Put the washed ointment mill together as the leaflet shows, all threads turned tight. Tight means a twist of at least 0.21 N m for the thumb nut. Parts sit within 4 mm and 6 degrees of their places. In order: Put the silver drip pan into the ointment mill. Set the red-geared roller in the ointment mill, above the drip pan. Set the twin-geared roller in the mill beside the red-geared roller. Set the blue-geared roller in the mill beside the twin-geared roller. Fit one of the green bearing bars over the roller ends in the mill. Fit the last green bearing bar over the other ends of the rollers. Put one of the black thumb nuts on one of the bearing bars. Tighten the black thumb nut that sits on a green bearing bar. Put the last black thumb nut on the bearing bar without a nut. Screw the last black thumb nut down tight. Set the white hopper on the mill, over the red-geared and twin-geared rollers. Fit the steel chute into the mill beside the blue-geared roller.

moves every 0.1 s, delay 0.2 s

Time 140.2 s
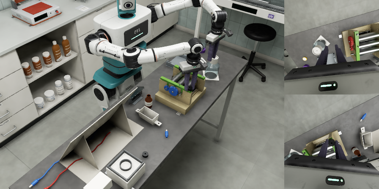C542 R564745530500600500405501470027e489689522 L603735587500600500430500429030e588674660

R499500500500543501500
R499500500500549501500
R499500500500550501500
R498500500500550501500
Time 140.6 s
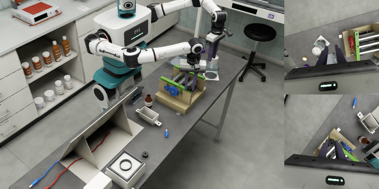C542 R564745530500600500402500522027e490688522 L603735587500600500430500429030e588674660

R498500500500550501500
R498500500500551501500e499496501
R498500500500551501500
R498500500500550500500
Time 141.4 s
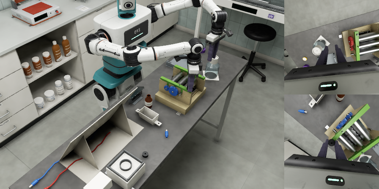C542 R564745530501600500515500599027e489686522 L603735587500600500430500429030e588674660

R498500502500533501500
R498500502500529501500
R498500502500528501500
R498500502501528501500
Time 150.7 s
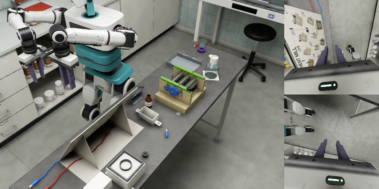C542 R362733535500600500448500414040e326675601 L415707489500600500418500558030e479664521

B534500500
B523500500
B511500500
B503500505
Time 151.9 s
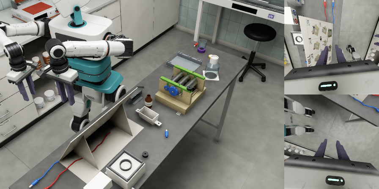C542 R364733501500600500464500407040e318675560 L424707464500600500410500544030e482664505

B518501577
B517501576
B516501572
B515501567
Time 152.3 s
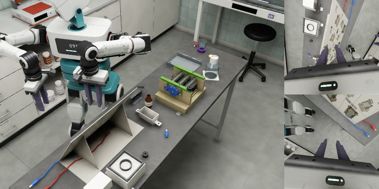C542 R387733484500600500486500401040e329675531 L454707461500600500403500523030e501664514

B514501560
B512501552
B509501542
L499500500 B507500530
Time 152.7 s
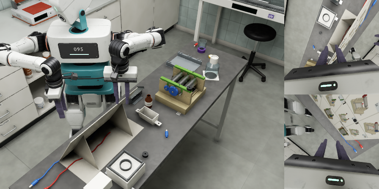C542 R411733473500600500506500400040e344675507 L481707465500600500400500502030e517664527

R499499500 B504500517
R498500500 L498500499
R498500500
hold
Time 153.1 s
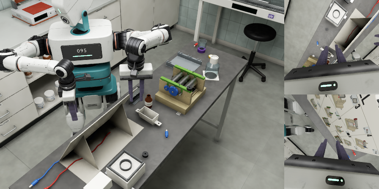C542 R423733470500600500516500401040e353675497 L494707469500600500400500492030e523664533

hold
L500500500
hold
hold
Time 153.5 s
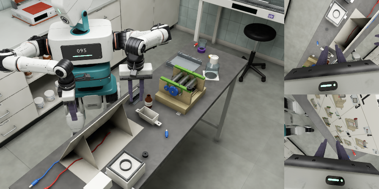C542 R422733470500600500516500401040e353675498 L493707469500600500400500492030e523664533

hold
L502507497500498500518
L503516494500495500500
L506528489500489500500
L507537485500483500500
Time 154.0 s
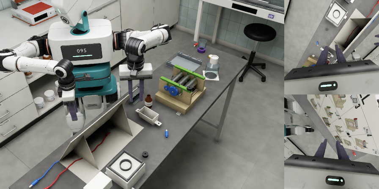C542 R423733470501600500516500401040e353675497 L494708468500600500400500491030e523664533

L508544483500477500500
L509546482499473500500
L509547482499472500500
L509546482500473500500
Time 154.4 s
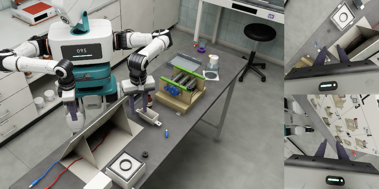C542 R423733470500600500516500401040e353675497 L496723462500600501406500467048e524670530

L509545482500475500500
L508543483499479500500
L507535487499486500500
L504525491499492500500
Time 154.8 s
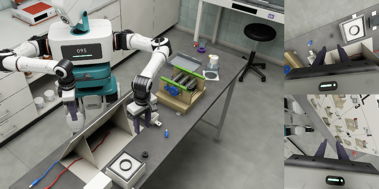C542 R423733470500600500516500401040e353675497 L500743455500600501426501432048e523679525

L502517495
L501512499
L501506500
L500502500
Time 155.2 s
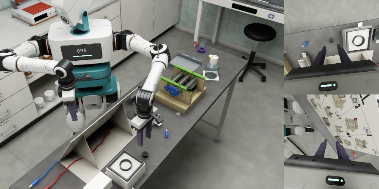C542 R423733470500600500516500401040e353675497 L502756450500600500437500422048e522685523

hold
hold
L500500500
L500502500500499500500
L500509500
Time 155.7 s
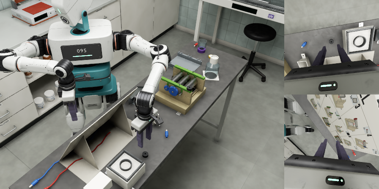C542 R423733470500600500516500401040e353675497 L502757450500600500437500422048e522686523

L501518499e499504498
L503531499
L503539498
L502540499
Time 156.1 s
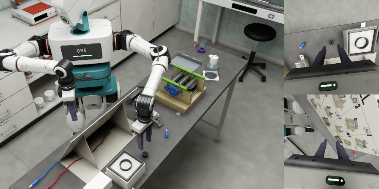C542 R423733470501600500516500401040e353675497 L503763450500600500438500422048e522687522

L501535499
L500526500
L500516500
L500507500
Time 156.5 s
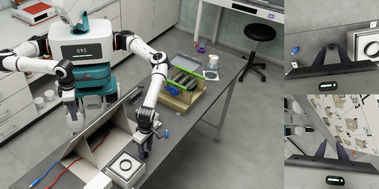C542 R423733470500600500516500401040e353675497 L504779450500600500438500422048e522695521

hold
hold
L500500500500500500460
L500500500500500500460
L500500500500500500460
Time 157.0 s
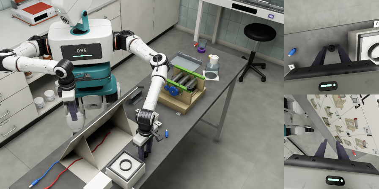C542 R423733470500600500516500401040e353675497 L503782450500600500438500422048e522697521

L500500500500500500466
hold
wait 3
R500493499 L499494499
R499484499 L499485498
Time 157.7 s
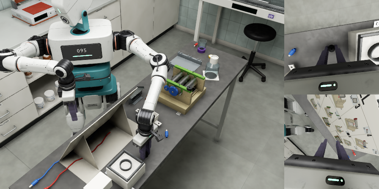C542 R423733470500600500516500401040e353675497 L503782450500600500438500422028e522697521

R499471500 L499473499
R500461501e507478509 L499463500
R501457501e510471514 L500453500
R501459501e511469516 L500446500
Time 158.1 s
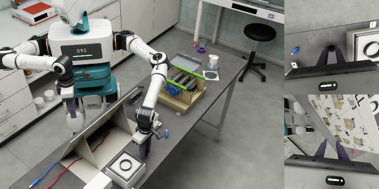C542 R422726469501600500516500401040e354672498 L503776449500600500438500422028e522694521

R500468501e509478513 L500444501
R500479500 L500445501
R500491500 L500452501
L500460500
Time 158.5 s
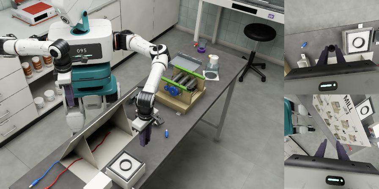C542 R423709470501600500516500401040e358661504 L503754449500600499438499422028e521684523

L500471500
L500482500
L500492500
L500498500
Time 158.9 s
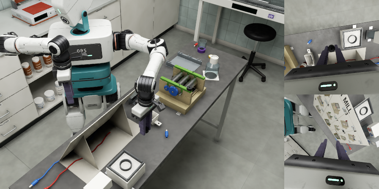C542 R423707470501600500516500401040e359660505 L503736450500600500438499422028e518677523

hold
hold
B500500503
B499500512
B498500525
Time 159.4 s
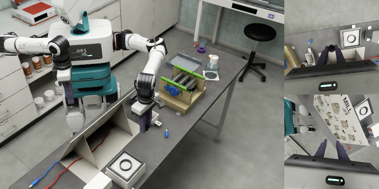C542 R423707470501600500516500401040e359660505 L503733450500600500438500422028e517676523

L502500501 B497500538
B497500549
R502500500 B496500559
L501500501 B495500567
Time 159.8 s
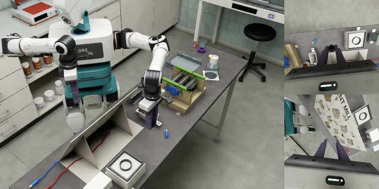C542 R431707471501600500523500403040e365660502 L513734457500600500443500418028e522676531

B495499572
L500500501500499500500 B495499574
L499500500 B495500575
B495500573
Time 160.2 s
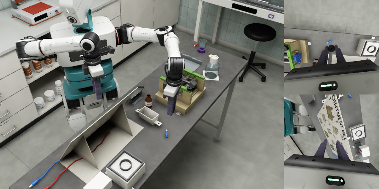C542 R454707478500600500541500409040e383660495 L537734480500600500461500408028e532676555

B495500568
B496500562
L499499499 B497500553
B497499542
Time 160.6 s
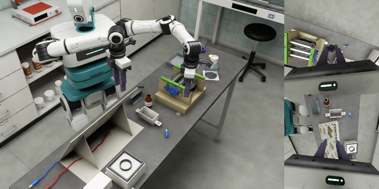C542 R477707491500600500560500420040e405660492 L558734511500600499483499402028e536676583

R499500499 L499500498501501500500 B498500530
B499500518
hold
L500501499
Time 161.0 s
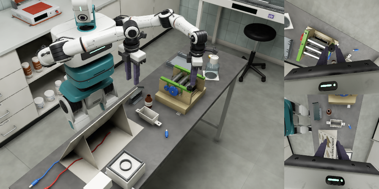C542 R490707501500600500571500429040e417660492 L567733532500600500495500400028e536676599

R499500499 L500500499
hold
hold
hold
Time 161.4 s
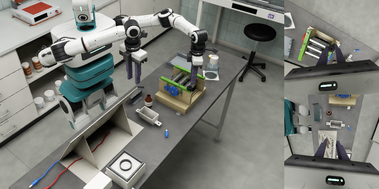C542 R490707502501600500571500430040e418660492 L567734533500600500496500400028e535676600

hold
R492500497e491495498 L503500504500496500500
R483500494e480491494 L507500509500490500500
R469499490e468493486 L510500515500482500500
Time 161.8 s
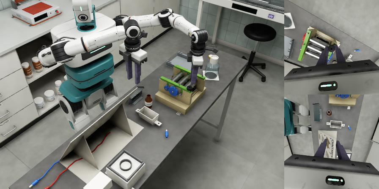C542 R490707502501600500571500430040e418660492 L567734533500600500496500400028e535676600

R456500487e457497479 L513500518500474500500
R446500483 L514500520500467500500
R441500481e442500483 L514500521500463500500
R444500482e444499490 L515501521500462499500
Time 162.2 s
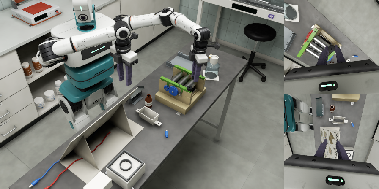C542 R477707498501600500571499430040e405657487 L572734539500600500522500402028e537676604

R451499485e453503493 L515501520500461499500
R465499489e468505495 L515501520501461500500
R478500493 L515501521500462500500
R490500496 L516502521500465500500
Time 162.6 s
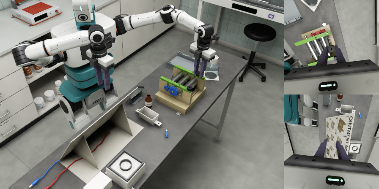C542 R454707491502600500571499430040e381658481 L578734548500600500572499430028e539676611

R496500499 L515503521500470500500
L511507516500480500500
L507509509500489500500
L503510504
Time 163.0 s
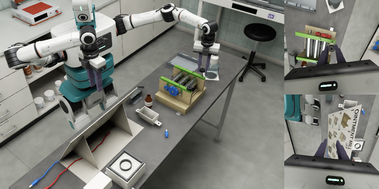C542 R448707489501600500571499430040e375659480 L585735557500600500597500475028e540676616

L501509501
L500506500500500500500
hold
hold
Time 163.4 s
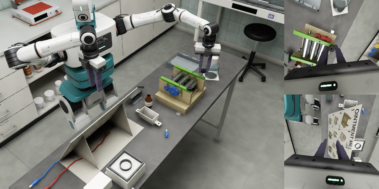C542 R448707489501600500571500430040e375659480 L587739559500600500599500485028e541678618

hold
L500501499
L499502498
L499504498
L499505499
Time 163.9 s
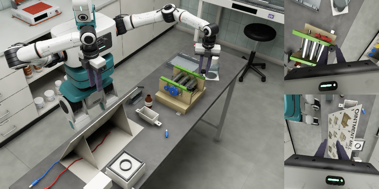C542 R448707489501600500571500430040e375659480 L587740559500600500599500485028e541678618

L500506500
L500506500
L500506500
L500506501
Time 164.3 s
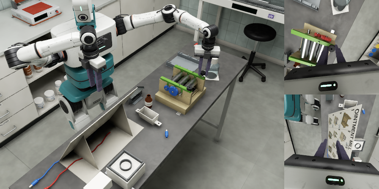C542 R448707489501600500571500430040e375659480 L586742559500600500599500485028e541679618

L500505501
L500504500
hold
hold
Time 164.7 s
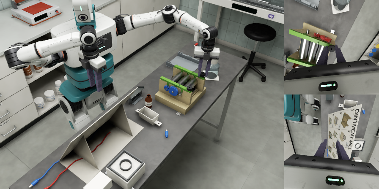C542 R448707489501600500571500430040e375659480 L586744558500600499599500485028e541680619

L500502501501507500500
L500502501501517500500
L500502501500533500500
L500502501500546500500
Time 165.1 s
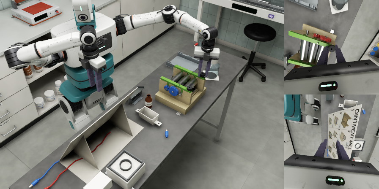C542 R448707489501600500571500430040e375659480 L586744558500600500598500478028e541680619

L500502501501551500500
L500502501501553500500
L500502501500553500500
L500502500500553500500e500501500
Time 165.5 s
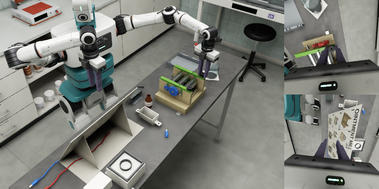C542 R448707489501600500571500430040e375659480 L586744559500600500563500422028e542681619

L500502500501553500500
L500502500500553500500
R501500500 L500502500500553500500
L500502500500553500500
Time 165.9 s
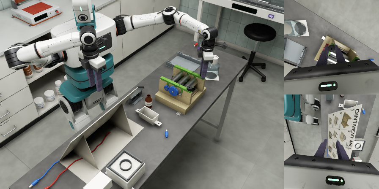C542 R448707489501600500571500430040e375659480 L586744559500600500490500401027e542682619

L500502500500553500500
L500502500500554500500
L500502500500554500500
L500502500500553500500e500500500
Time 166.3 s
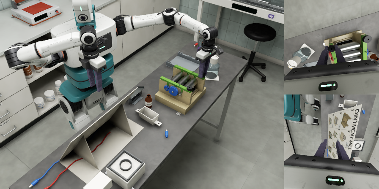C542 R448707489501600500571500430040e375659480 L586744559500600500422500437027e542684619

L500502499500553500500
L500502499500553500500
L500502499500553500500
L499502499500553500500
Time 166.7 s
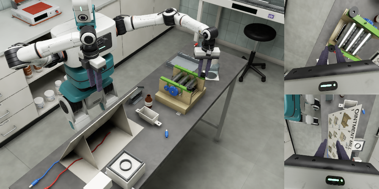C542 R448707489501600500571500430040e375659480 L586745559500600500401500511027e543684619

L499502499500553500500
L499502500500554500500
L499502500500554500500
L499502500500553500500e500499501
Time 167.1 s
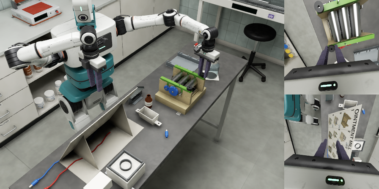C542 R448707489501600500571500430040e375659480 L587745559500600500438500578027e543685619

L499502500500553500500
L499502500500553500500
L499502500500553500500
L499502500500550500500
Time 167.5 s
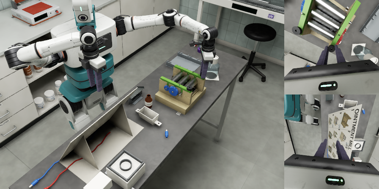C542 R448707489501600500571500430040e375659480 L587745559500600500512500599027e543685619

L499502500500532500500
hold
hold
hold
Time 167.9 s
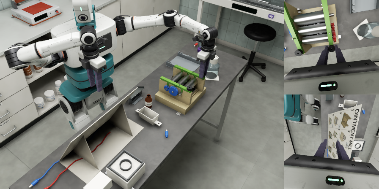C542 R448707489501600500571500430040e375659480 L587745559501600500563500577027e543686620

L500500500
hold
hold
hold
L500500500500500500512
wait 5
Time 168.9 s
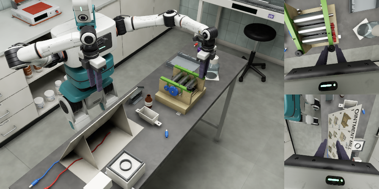C542 R448707489501600500571500430040e375659480 L587745559500600500563500577040e543687619

L500500500500497500500
L499499500500491500500
L499499500500479500500
L500500500500464500500
